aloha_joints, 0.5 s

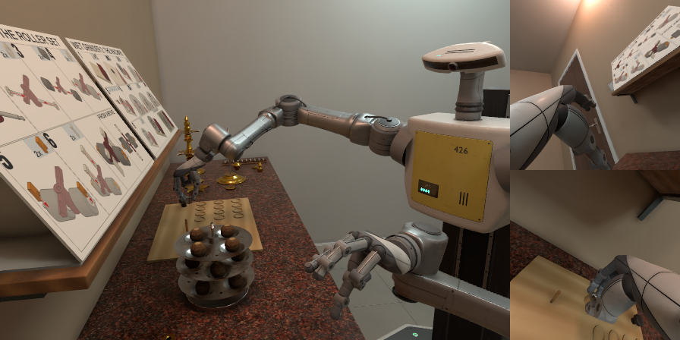R joints 78 89 -88 99 63 -57 73, 676 -570 141, 0 -1 -100, 84 -54 0, 14, tips 16 33 134, 26 64 135, 6 63 135, -11 47 60. L joints 41 47 -47 115 -33 -71 94, 722 212 237, 89 2 -46, -44 -23 -87, 104, tips 9 10 133, 25 -111 135, 7 -113 136, -11 -44 71. Torso joints 578. Base. Camera 1027 575 558, -46 -85 -27, -87 49 -5
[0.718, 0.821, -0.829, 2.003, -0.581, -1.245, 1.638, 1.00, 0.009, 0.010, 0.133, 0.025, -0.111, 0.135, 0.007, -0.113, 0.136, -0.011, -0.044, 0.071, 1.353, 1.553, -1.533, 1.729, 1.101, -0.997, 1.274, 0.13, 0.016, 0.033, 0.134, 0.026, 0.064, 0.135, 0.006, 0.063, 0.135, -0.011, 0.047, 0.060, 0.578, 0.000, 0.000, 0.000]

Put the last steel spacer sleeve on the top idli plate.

[0.716, 0.821, -0.829, 2.002, -0.583, -1.244, 1.639, 1.00, 0.009, 0.010, 0.133, 0.026, -0.113, 0.135, 0.006, -0.113, 0.136, -0.011, -0.044, 0.071, 1.507, 1.440, -1.505, 1.868, 1.145, -1.122, 1.273, 0.00, 0.016, 0.046, 0.131, 0.024, 0.058, 0.133, 0.006, 0.056, 0.132, -0.011, 0.047, 0.060, 0.579, 0.000, 0.000, 0.000]
